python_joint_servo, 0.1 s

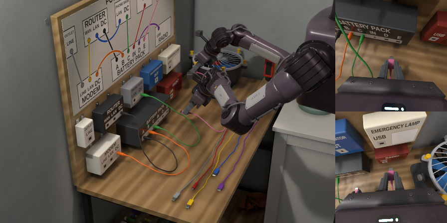R joints 33 14 -10 82 -51 -70 58, 679 -197 195, 57 3 -82, 4 -100 -1, 16. L joints 40 1 -60 67 -5 -76 77, 619 -33 87, 55 15 -82, 26 -97 -1, 16. Torso joints 811. Base. Camera -267 1436 1085, 48 -72 -50, -83 -55 -1
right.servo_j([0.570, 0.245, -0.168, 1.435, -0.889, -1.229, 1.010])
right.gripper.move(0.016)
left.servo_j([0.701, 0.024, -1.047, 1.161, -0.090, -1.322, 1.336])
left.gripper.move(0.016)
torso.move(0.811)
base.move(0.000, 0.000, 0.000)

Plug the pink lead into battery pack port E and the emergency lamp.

right.servo_j([0.692, 0.240, -0.247, 1.263, -0.826, -1.139, 0.922])
right.gripper.move(0.000)
left.servo_j([0.739, -0.023, -1.023, 1.010, -0.117, -1.192, 1.288])
left.gripper.move(0.000)
base.move(0.000, 0.000, -0.001)
